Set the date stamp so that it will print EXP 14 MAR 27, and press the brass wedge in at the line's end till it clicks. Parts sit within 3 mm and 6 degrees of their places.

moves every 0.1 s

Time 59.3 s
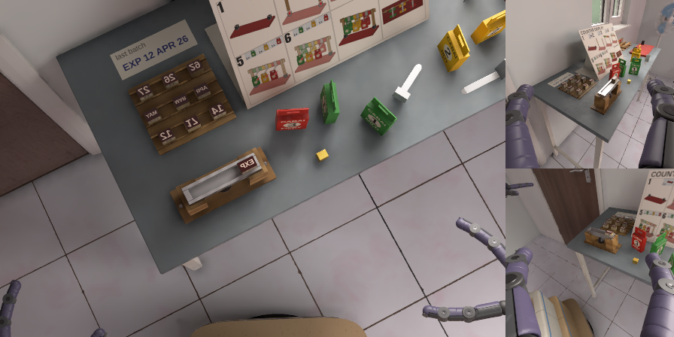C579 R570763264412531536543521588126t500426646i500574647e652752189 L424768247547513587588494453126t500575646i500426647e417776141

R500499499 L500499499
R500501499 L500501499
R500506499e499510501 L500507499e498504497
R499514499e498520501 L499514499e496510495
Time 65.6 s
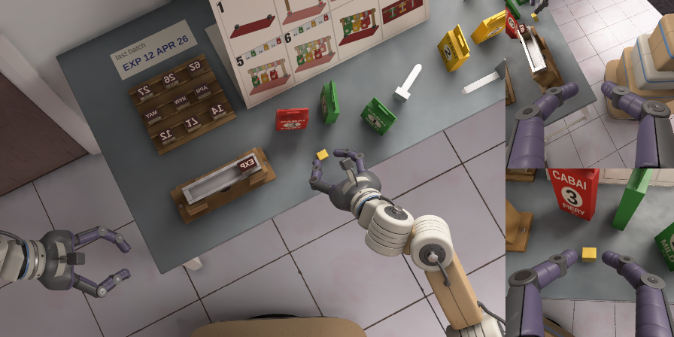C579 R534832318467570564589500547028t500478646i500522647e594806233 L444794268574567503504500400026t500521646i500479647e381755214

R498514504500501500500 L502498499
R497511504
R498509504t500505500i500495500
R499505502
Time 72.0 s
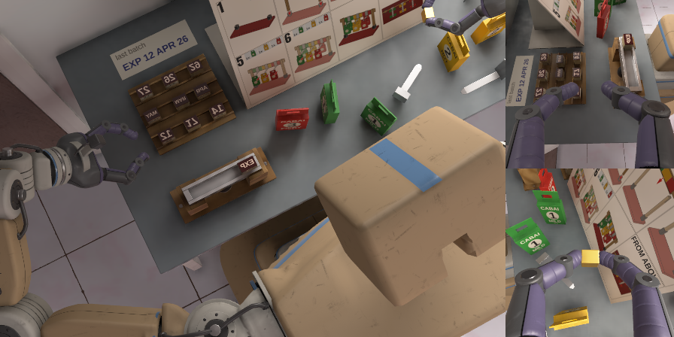C579 R577797378426567490487500599014t500485645i500515646e668762348 L448793316566567534546500411026t500521646i500479647e414755240

hold
hold
hold
hold
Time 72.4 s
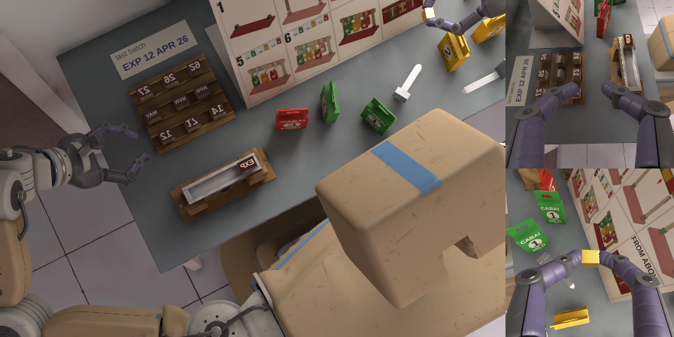C579 R577797378426567491487500599014t500485645i500515646e668762349 L448793316566567534546500411026t500521646i500479647e414756240

R501499499
hold
hold
L510503507500500501500e500499506
L520508516499500502500e501499513
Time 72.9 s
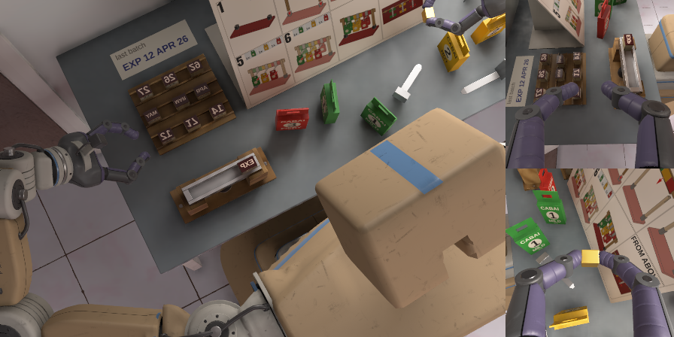C579 R577797378426567491487500599014t500485645i500515646e668762349 L449794317566567534546500411026t500521646i500479647e414755241

L531513525498500503500e502497522
L537516531498500504500e504498531
L540518533498500505500
L541521534499499505500
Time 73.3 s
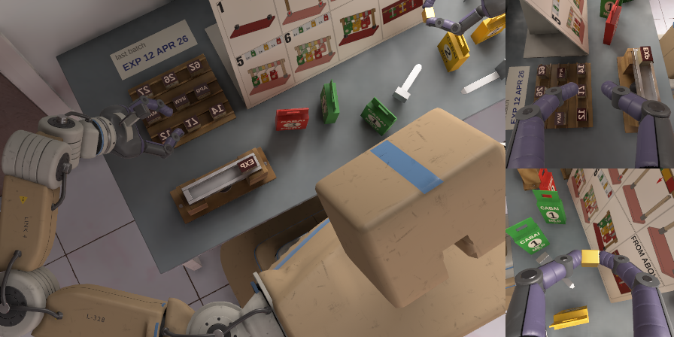C579 R577797378426567491487500599014t500485645i500515646e668762349 L462800328563571531546499411026t500521646i500479647e416755254

L536527530499499504500
L530534525499500503500
L521539517500500503500
L515542510500499502500
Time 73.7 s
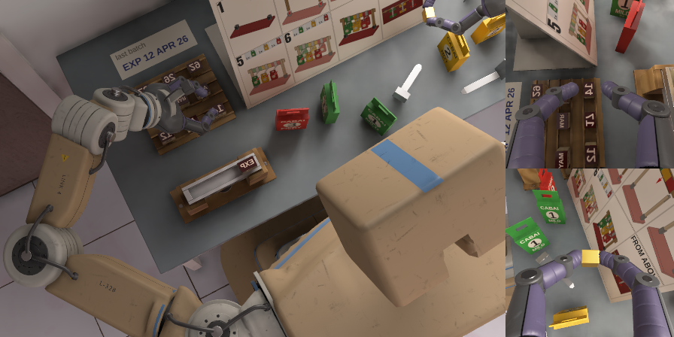C579 R578797378426567491487500599014t500485645i500515646e668762349 L477816342558576529545500411026t500521646i500479647e422762268

L509537506500499501500
L505530503
L502516501
L500505499
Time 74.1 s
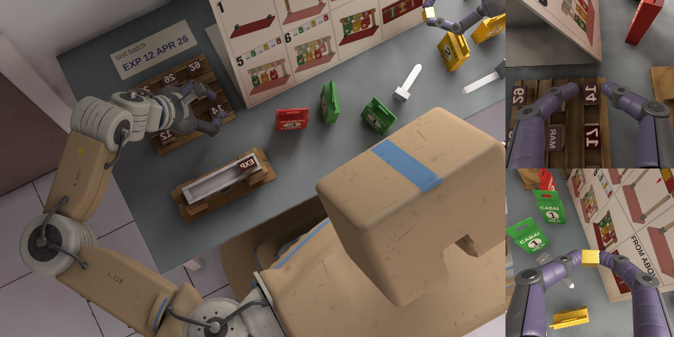C579 R577797378426567491487500599014t500485645i500515646e668762348 L480829344557576529546500411026t500521646i500479647e425769271

hold
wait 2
L500499499
L499499499
L498499498
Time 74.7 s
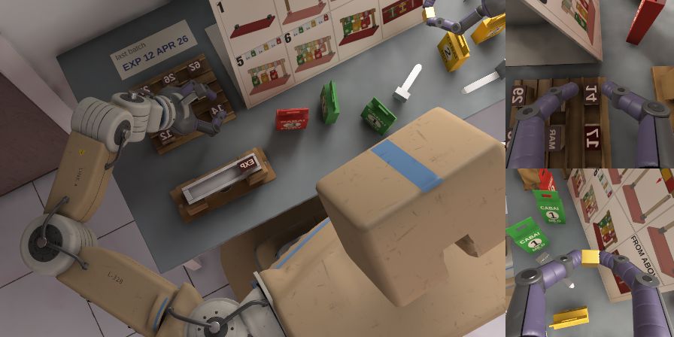C579 R578797378426567490487500599014t500485645i500515646e668762349 L480829344557576530546500411026t500521646i500479647e425769271

hold
hold
L500499499
hold
L500503499
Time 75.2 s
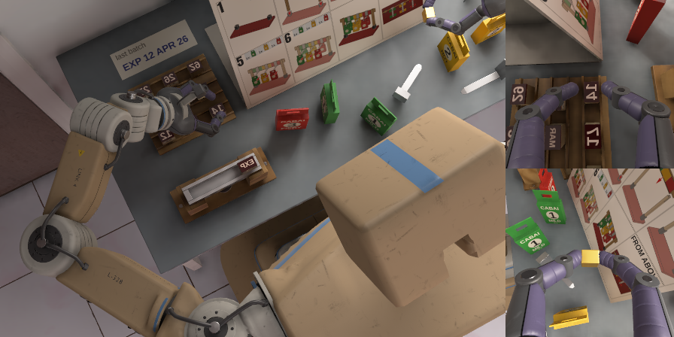C579 R578797378426567490487500599014t500485645i500515646e668762349 L479829344557576530546500411026t500521646i500479647e425769271

L500510498500499500500
L500513498
L499513498
L499509498t500495500i500505500
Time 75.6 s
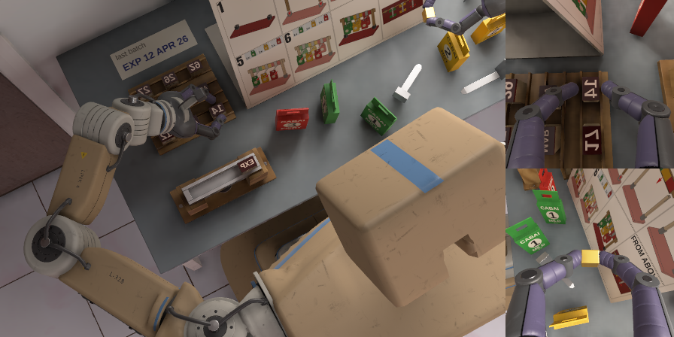C579 R578797378426567490487500599014t500485645i500515646e668762349 L479835344557577530547500412025t500521646i500479647e425772270

hold
Lt500495500i500505500
Lt500499500i500503499
Lt500493497i500511495
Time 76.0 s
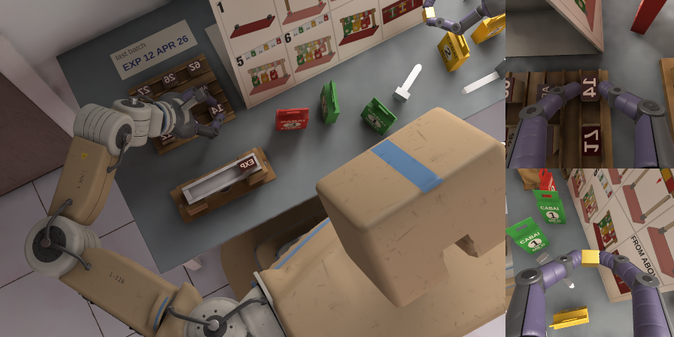C579 R578797378426567490487500599014t500485645i500515646e668762349 L479835344557577530547500412018t500517646i500483647e425773270

Lt500487494i500520491
Lt500484493i500523490
Li500522490
L500496499
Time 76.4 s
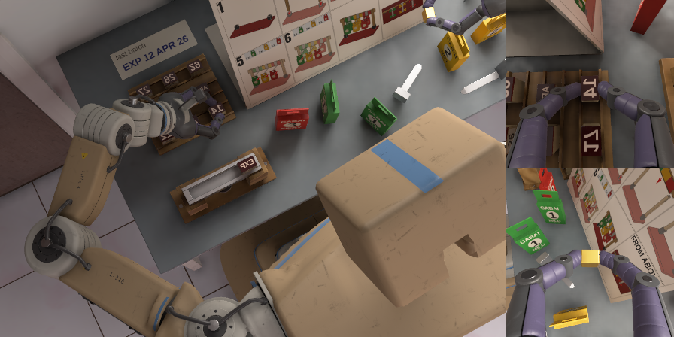C579 R578797378426567490487500599014t500485645i500515646e668762349 L479835344557577530547500412014t500516645i500485646e425773270

L500492499
L500484498
L501474495
L502467485
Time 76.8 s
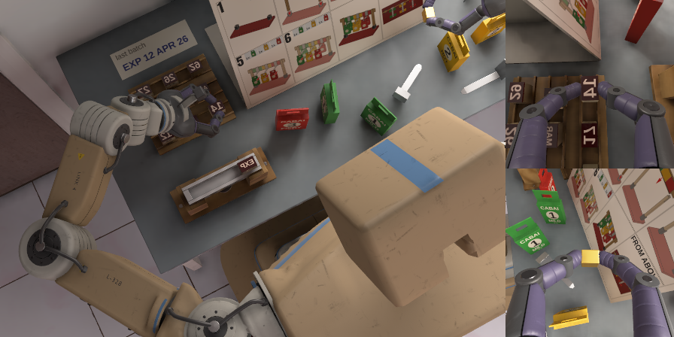C579 R577797378426567490487500599014t500485645i500515646e668762349 L479829343557577530547500412014t500516645i500485646e424770270

L505466471
L507467460
L508468456
L508475456
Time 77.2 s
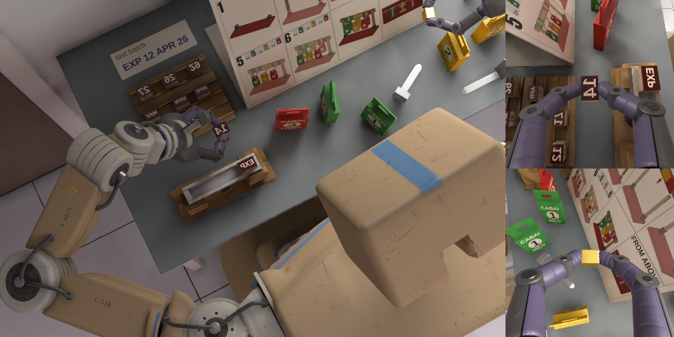C579 R578797378426567490487500599014t500485645i500515646e668762348 L483814326556577531548501412014t500516645i500485646e419765259

L508485456499502499500
L508496460e494495474
L506503467e496497476
L504504477
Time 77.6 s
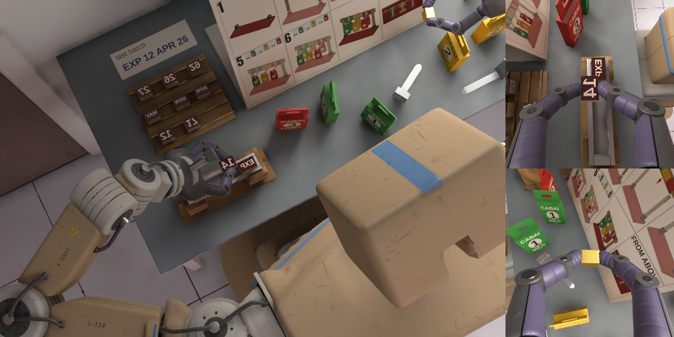C579 R577797378426567490487500599014t500485645i500515646e668762349 L485813311557577530546500411014t500516645i500485646e416763246

L502502489
L501500497
hold
hold
